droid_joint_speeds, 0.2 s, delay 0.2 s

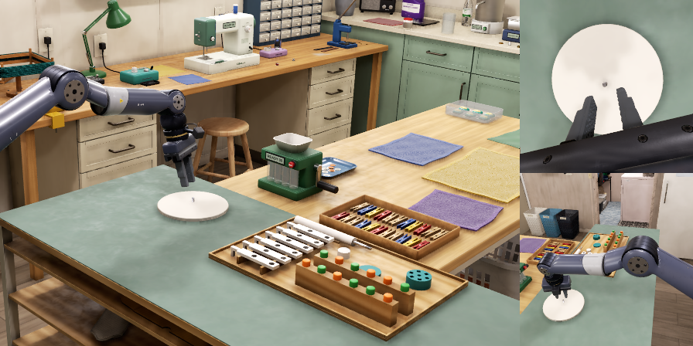R joints 2 73 27 -14 74 69, 747 -77 81, 9 -23 -97, -93 -37 0, 30. Torso joints 581. Base. Camera -638 -1587 869, 70 63 -35, 68 -73 4

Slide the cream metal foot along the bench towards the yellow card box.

[0.04, 0.17, -0.11, 0.00, -0.07, -0.02, 0.73, 0.000, 0.000, 0.000, 0.00]
